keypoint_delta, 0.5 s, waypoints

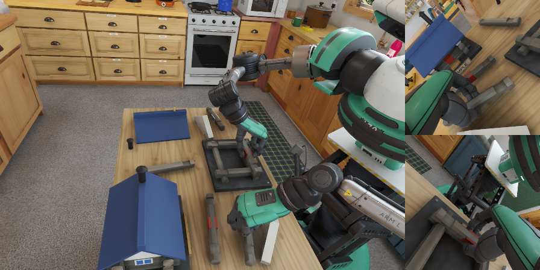R 192 488 575, 4 98 -18, 98 -1 18, 19, tips 15 27 124, 24 61 126, 6 61 126, -10 43 56, -22 42 51. L 150 501 331, 0 100 1, 100 0 -5, 14, tips 15 -30 124, 24 -59 125, 6 -59 125, -10 -40 63, -21 -39 56. Base. Camera 1280, 6 60 80, 100 -10 0

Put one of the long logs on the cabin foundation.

R500464508470498495519501504t500491500i500515500m500515500r500498507l500498505 L492445533487500499516500496t501486496i499507498m500507497r500499494l500499496 B500500500
